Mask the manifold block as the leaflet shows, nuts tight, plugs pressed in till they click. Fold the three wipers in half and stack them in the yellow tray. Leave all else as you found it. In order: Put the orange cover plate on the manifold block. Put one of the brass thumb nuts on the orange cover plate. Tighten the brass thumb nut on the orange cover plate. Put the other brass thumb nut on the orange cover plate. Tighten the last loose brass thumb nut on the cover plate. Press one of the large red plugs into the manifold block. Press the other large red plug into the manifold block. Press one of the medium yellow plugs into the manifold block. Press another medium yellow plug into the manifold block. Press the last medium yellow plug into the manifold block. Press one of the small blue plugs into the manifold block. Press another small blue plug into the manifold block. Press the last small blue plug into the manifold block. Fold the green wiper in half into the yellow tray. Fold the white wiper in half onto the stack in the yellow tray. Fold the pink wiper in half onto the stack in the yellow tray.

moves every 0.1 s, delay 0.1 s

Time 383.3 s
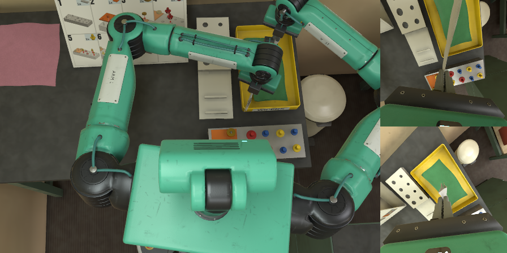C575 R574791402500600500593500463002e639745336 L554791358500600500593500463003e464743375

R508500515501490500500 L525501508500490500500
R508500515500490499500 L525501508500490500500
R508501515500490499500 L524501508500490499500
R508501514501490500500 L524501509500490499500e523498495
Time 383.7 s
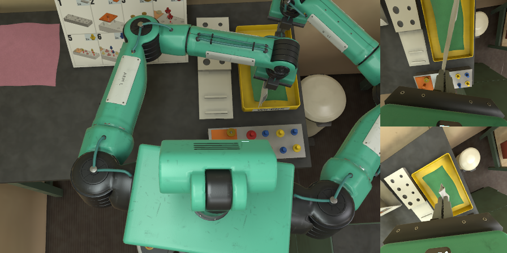C575 R578792409500600500598500478002e637743338 L566792362500600500598500478003e474743373

R508500514501490500500 L524500509501490499500e523496495
R509500514501490499500 L525500509501490500500
R508500513501490499500 L525501509500491500500
R507500513501490500500 L525501509500491499500
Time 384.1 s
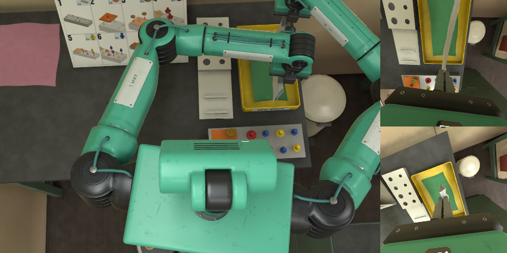C575 R582792415500600500600500493002e635743339 L577793367499600500600501493003e485742370

R506501511500490500500 L523501508500490499500
R504502509500491499500 L521502507500490499500
R504505508501492499500 L518505506500492499500
R505508507501494500500 L515508505500494500500
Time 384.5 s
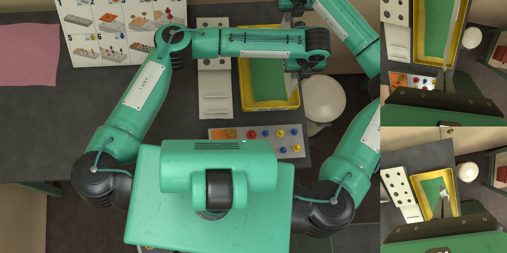C575 R585794420501600500600500507002e634742341 L587795371500600500600500507003e494742367

R504514505501497500500 L510514503
R504519503 L506519501
R502519501 L503519499
R500516501 L501517498
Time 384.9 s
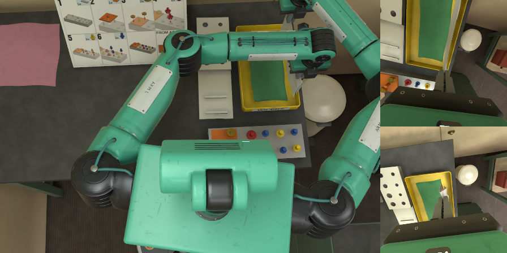C575 R588802421500600500600500510002e633745340 L590802373499600500599501510003e498746364

R499511500 L500512497e501505497
R498507499 L499507497e501501499
R498503499
L499500497
